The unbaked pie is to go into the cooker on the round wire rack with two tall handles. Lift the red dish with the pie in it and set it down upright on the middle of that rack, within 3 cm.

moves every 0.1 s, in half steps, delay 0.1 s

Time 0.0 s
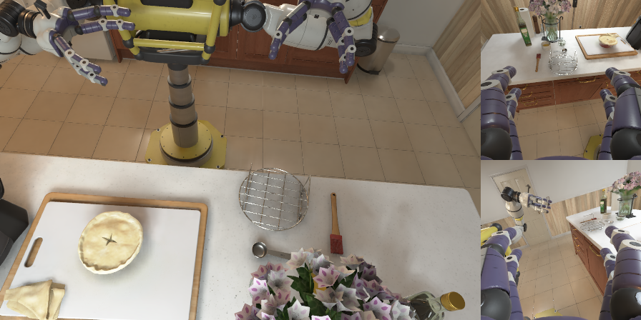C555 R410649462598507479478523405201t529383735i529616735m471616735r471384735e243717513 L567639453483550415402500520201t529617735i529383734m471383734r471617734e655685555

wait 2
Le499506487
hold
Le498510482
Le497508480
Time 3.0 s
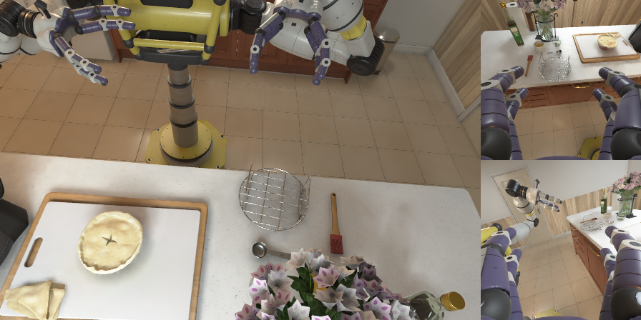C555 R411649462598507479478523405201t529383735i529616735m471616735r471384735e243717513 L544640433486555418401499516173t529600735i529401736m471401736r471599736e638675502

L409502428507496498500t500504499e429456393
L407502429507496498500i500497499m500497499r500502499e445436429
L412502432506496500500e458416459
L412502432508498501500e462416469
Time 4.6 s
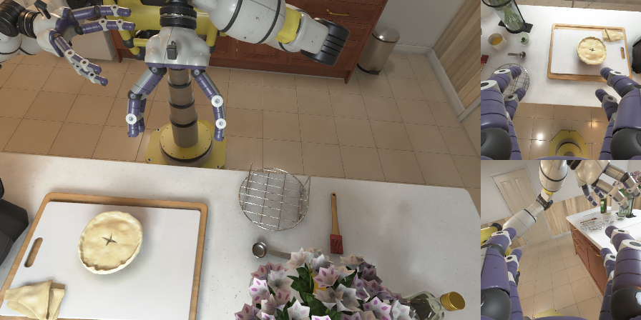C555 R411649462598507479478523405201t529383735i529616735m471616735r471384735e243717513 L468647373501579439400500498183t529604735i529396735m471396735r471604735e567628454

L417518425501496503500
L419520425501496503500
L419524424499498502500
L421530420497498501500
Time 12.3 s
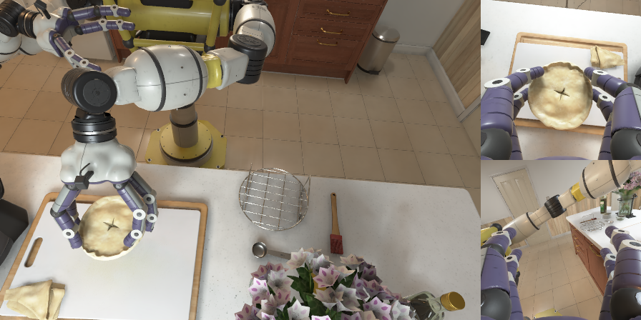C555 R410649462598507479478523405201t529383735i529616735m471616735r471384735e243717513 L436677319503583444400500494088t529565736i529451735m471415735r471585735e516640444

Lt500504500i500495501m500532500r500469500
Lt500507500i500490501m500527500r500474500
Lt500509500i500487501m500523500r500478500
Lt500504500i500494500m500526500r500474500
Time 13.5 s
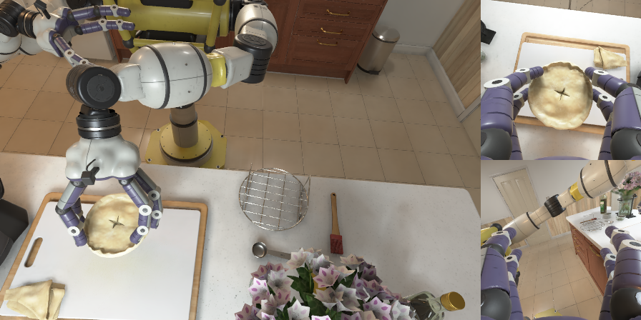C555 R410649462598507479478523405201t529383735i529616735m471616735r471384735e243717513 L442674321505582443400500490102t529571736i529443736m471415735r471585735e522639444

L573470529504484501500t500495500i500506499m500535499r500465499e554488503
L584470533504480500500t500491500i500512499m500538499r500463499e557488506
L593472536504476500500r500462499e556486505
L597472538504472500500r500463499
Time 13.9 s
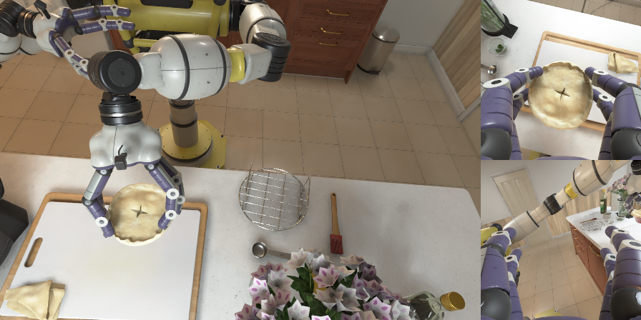C555 R410649462598507479478524405201t529383735i529616735m471616735r471384735e242717513 L459669327512582444403499476090t529565736i529450735m471415735r471585735e537637445

L601476539504468500500t500501500i500499500m500534499r500466499
L599478538507466498500t500506500i500492501m500529500r500471500
L600480537507466498500t500509500i500487501m500524500r500476500
L597482538505466498500t500508500i500488501m500523501r500478501
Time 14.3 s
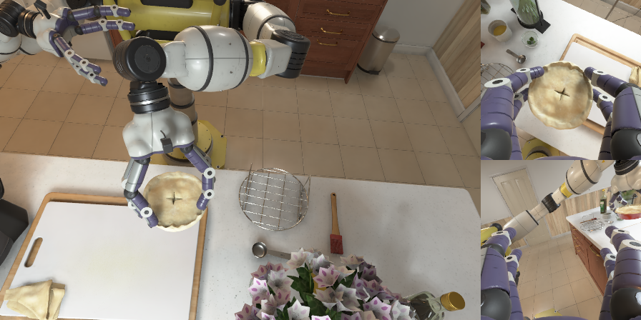C555 R410649462598507479478523405201t529383735i529616735m471616735r471384735e243717513 L481665336524582448411498455100t529570736i529444736m471415735r471585735e549634447

L601484539505464498500t500499500i500501500m500530500r500470500e536454524
L601486539507462498500t500492500i500512499m500537499r500463499e533424538
L599484538506464500500t500491500m500538499e532418541
L596486540506466500500i500508499r500463499e532432541
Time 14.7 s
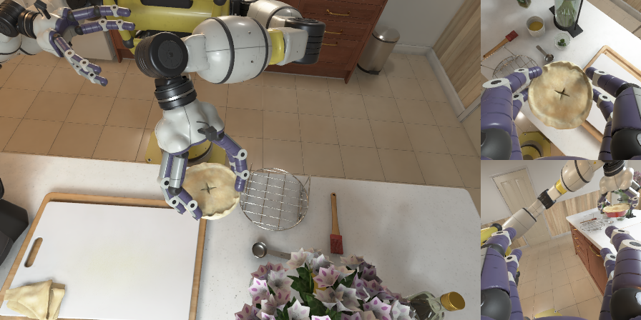C555 R410649462598507479478523405201t529383735i529616735m471616735r471384735e243717513 L503663344537582456425498433091t529566736i529449735m471415735r471585735e559622454

L603490540504466500500t500499500i500501500m500536499r500464499e532438541
L603492538504466501500t500504500i500494501m500531500r500469500e534448540
L601494539506470502500t500508500i500488501m500525500r500475500e535454538
L597498538506472502500t500511500i500486501m500521501r500480501e534464534
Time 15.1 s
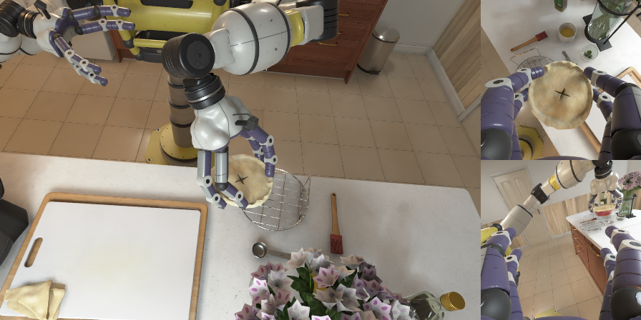C555 R410649462598507479478523405201t529383735i529616735m471616735r471384735e243717513 L525663352546582467443499418097t529568736i529446736m471415735r471585735e569611463

L589502535504476501500t500505500i500493500m500525500r500476500e534468534
L580504532504480501500t500493500i500509499m500536499r500464499e535480528
L569504527504484501500t500490499i500514498m500538498r500463498
L556506523504488501500r500463499
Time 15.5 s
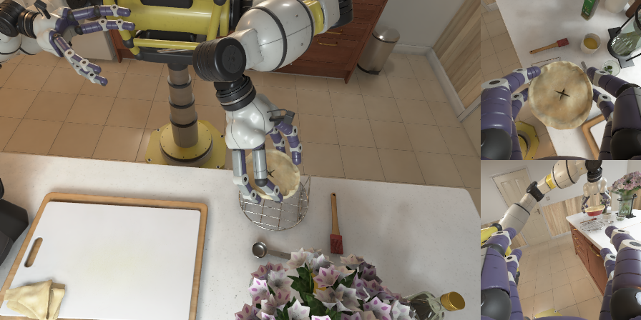C555 R410649462598507479478523405201t529383735i529616735m471616735r471384735e242717513 L543665359550583475456499410094t529567736i529447735m471415735r471585735e578607470

L542508518503492499500t500498500i500504500m500537499r500464499
L527504512503494499500t500503501i500497501m500533500r500468500
L511498506t500507501i500490501m500527500r500473500
Lt500509500i500487501m500523500r500478500
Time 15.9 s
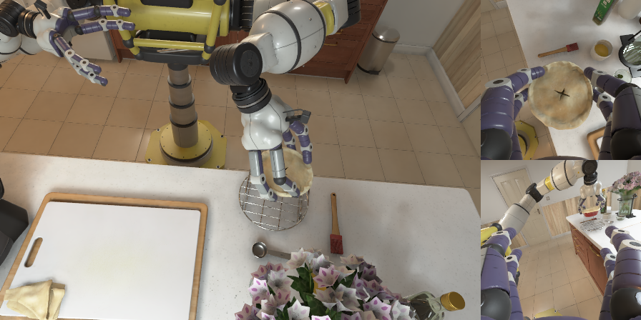C555 R411649462598507479478523405201t529383735i529616735m471616735r471384735e243717513 L550667362551583477460499408094t529568736i529447735m471415735r471585735e582608471

Lt500506499i500491500m500524500r500476500
Lt500495499i500506499m500535499r500466499
Lt500491500i500512499m500537499r500463499
Lt500492500m500538499r500463499
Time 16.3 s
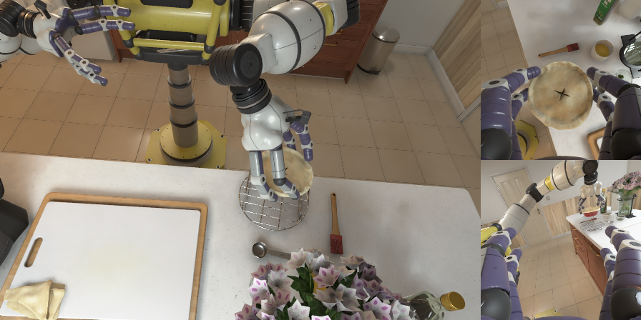C555 R410649462598507479478523405201t529383735i529616735m471616735r471384735e243717513 L550667362552583478461500408095t529567735i529446735m471415735r471585735e582608471

Lm500537499
Lt500501500i500499500m500534499r500466499
Lt500506500i500492501m500529500r500472500
Lt500509500i500487501m500524500r500477500
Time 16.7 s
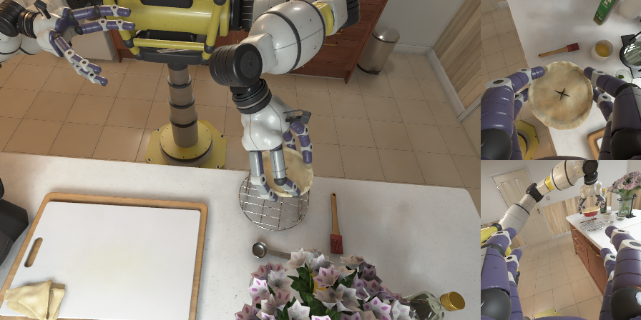C555 R410649462598507479478523405201t529383735i529616735m471616735r471384735e243717513 L550667362552583478461500408092t529566736i529449735m471415735r471585735e582608471

L499500502t500510501i500486501m500520501r500480501
L497512503t500501500i500499500m500528500r500472500
L495524502t500492500i500511499m500536499r500464499
L496532500t500490500i500514499m500538499r500463499
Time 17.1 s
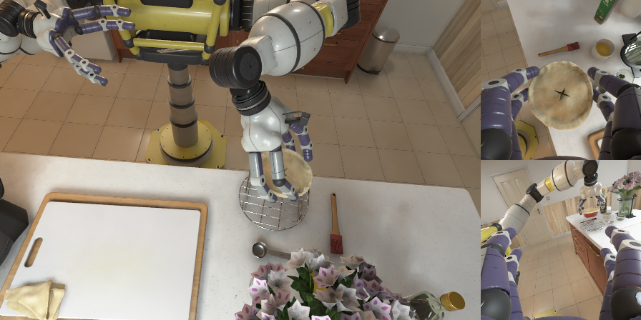C555 R410649462598507479478523405201t529383735i529616735m471616735r471384735e243717513 L550671362552583478461500408103t529571736i529442736m471415735r471585735e583609470

L497536501t500493500i500510499r500463499
L497542503t500498500i500503500m500537499
L497544501t500503500i500496500m500532499r500468500
L497548501t500507500i500490501m500527500r500474500
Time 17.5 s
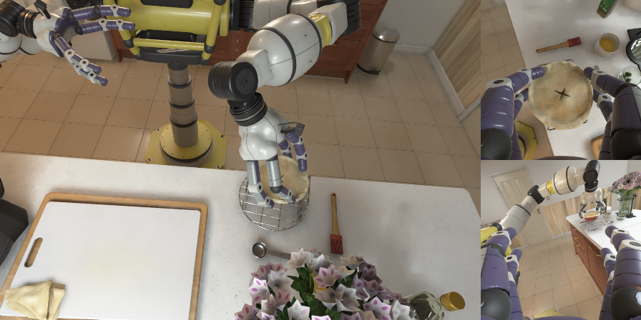C555 R410649462598507479478523405201t529383735i529616735m471616735r471384735e243717513 L549681362552582478461500408089t529565736i529450735m471415735r471585735e584613469

L499544502t500509500i500487501m500522500r500478500e508514496
L499536502t500505500i500492500m500525500r500475500e506508500
L497526503t500495500i500507499m500535499r500466499
L497522501t500492500i500512499m500537499r500463499
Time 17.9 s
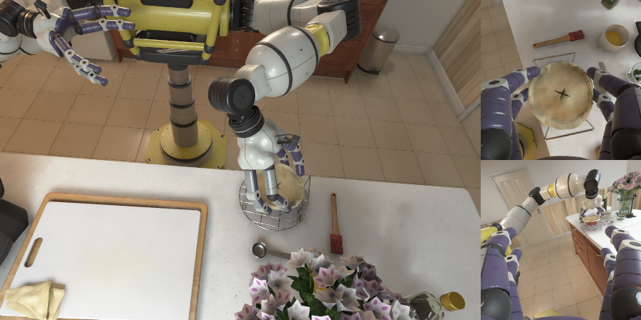C555 R410649462598507479478524405201t529383735i529616735m471616735r471384735e243717513 L549690362552582478461500408105t529571736i529441735m471415735r471585735e585616468

L500518500t500492500i500511499m500538499
L499510502r500463499
L497502501t500502500i500498500m500533499r500467500
Lt500507500i500491501m500527500r500473500
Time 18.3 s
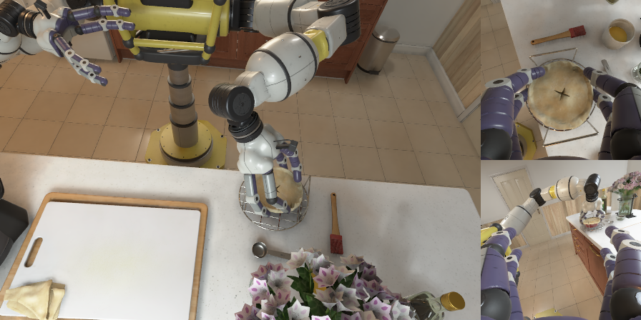C555 R410649462598507479478523405201t529383735i529616735m471616735r471384735e243717513 L549694362552583478461500408087t529564736i529451734m471415735r471585735e586618467

Lt500511500i500485502m500521501r500479501
L499496502t500508500i500489501m500522500r500478501
Lt500497500i500504500m500532500r500468500
Lt500491500i500513498m500537499r500463499
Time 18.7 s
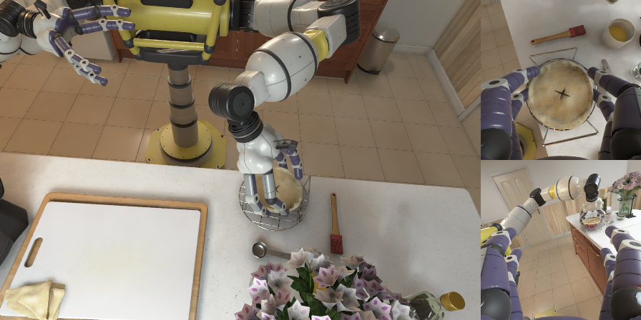C555 R410649462598507479478523405201t529383735i529616735m471616735r471384735e243717513 L549694362552583478461500408108t529573736i529439736m471415735r471585735e586618467

Lt500491500
Lt500497500i500507499m500537498r500463499
Lt500504501i500496501m500531500r500469500
Lt500516500i500472503m500508502r500491502
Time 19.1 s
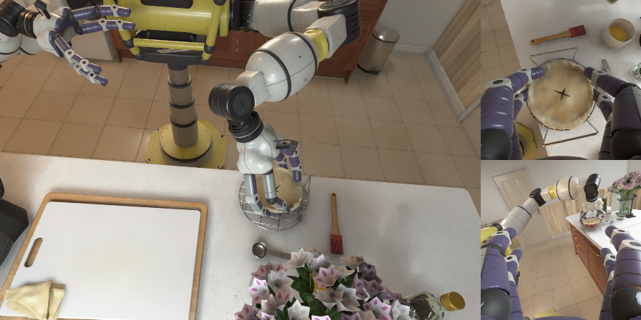C555 R410649462598507479478523405201t529383735i529616735m471616735r471384735e243717513 L549694362552583478461500408090t529566736i529451735m471416735r471585735e586618467

Lt500530500i500453502m500485501r500514501
Lt500534498i500453498m500478499r500521499
Li500468497m500476497r500523498
Lm500488498r500512498
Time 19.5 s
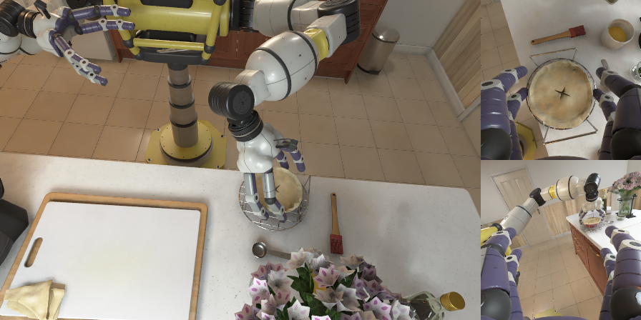C555 R410649462598507479478523405201t529383735i529616735m471616735r471384735e243717513 L549693362552583478461500408177t529603735i529399735m471396735r471604735e586618467

Lt500505499m500498499r500503499
hold
Lt500501500r500499500
hold
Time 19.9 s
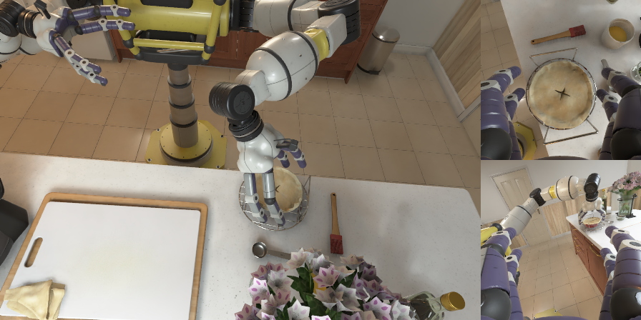C555 R410649462598507479478523405201t529383735i529616735m471616735r471384735e243717513 L549693362551583478461500408187t529607735i529394735m471394734r471607734e586618467

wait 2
L495494502
L490482505
L480466508
L475452510
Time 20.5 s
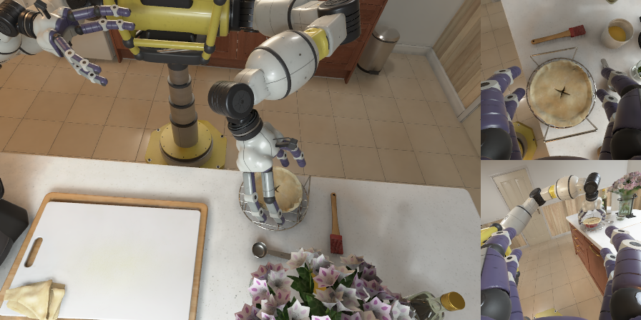C555 R410649462598507479478523405201t529383735i529616735m471616735r471384735e243717513 L548691363551583478461500408187t529607735i529394735m471394734r471607734e585616468

L468438512
L465424515
L462414516e464452512
L462410516e453432523
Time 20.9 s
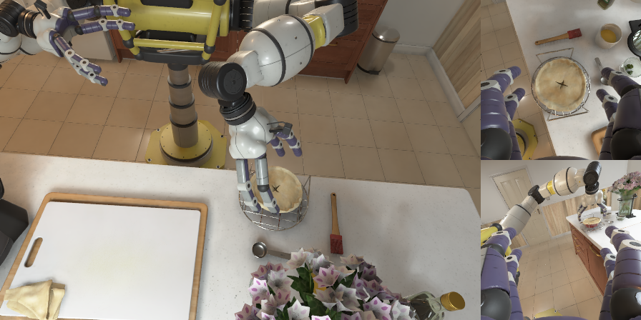C555 R411649462598507479478523405201t529383735i529616735m471616735r471384735e243717513 L541676366551583478460500408187t529607735i529394735m471394734r471607734e579609469

L467414514e454438521
L472424511e465458515
L482442508e472466513
L487454506e470462519
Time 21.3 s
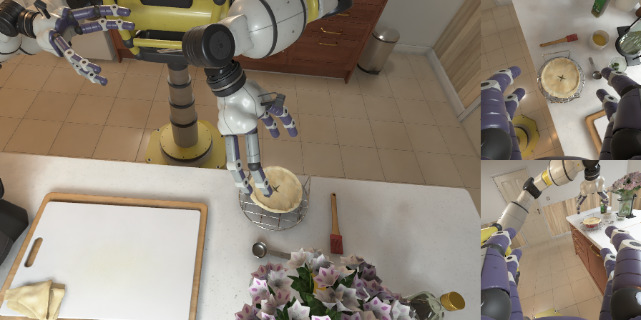C555 R410649462598507479478523405201t529383735i529616735m471616735r471384735e243717513 L534659369551583478460500408187t529607735i529394735m471394734r471607734e571598473

L490470505e477468517
L496488500e490484509
hold
hold
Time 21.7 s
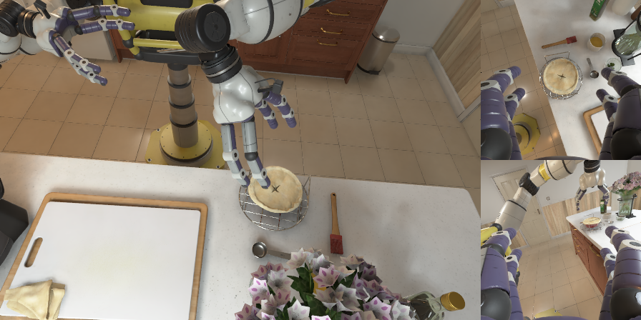C555 R410649462598507479478523405201t529383735i529616735m471616735r471384735e242717513 L533654369551583478461500408187t529607735i529394735m471394734r471607734e568593475

hold
hold
hold
L500500500
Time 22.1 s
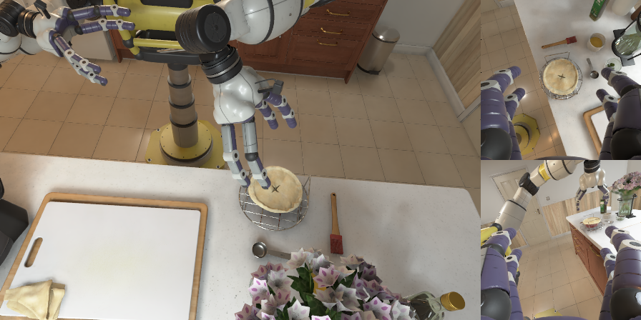C555 R410649462598507479478523405201t529383735i529616735m471616735r471384735e242717513 L533654369551583478460500408187t529607735i529394735m471394734r471607734e568593475

hold
hold
hold
hold
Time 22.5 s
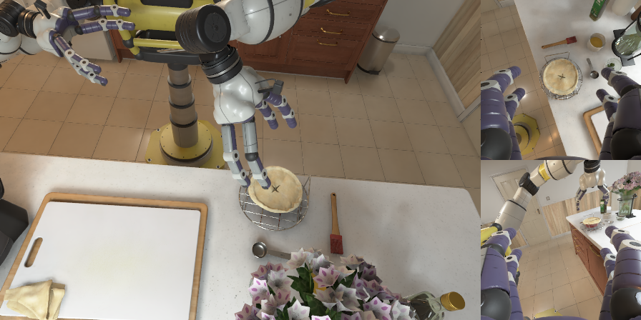C555 R410649462598507479478523405201t529383735i529616735m471616735r471384735e243717513 L533654369551583478461500408187t529607735i529394735m471394734r471607734e568593475

hold
hold
hold
hold
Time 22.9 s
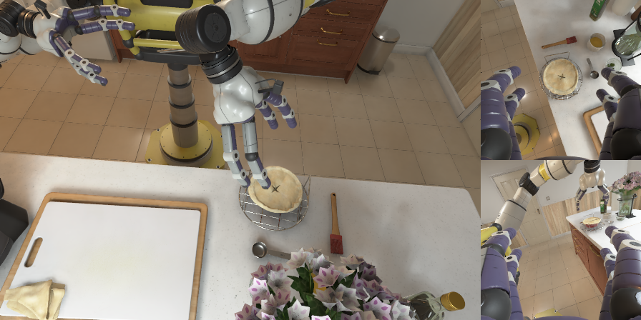C555 R410649462598507479478523405201t529383735i529616735m471616735r471384735e243717513 L533654369551583478461500408187t529607735i529394735m471394734r471607734e568593475

done
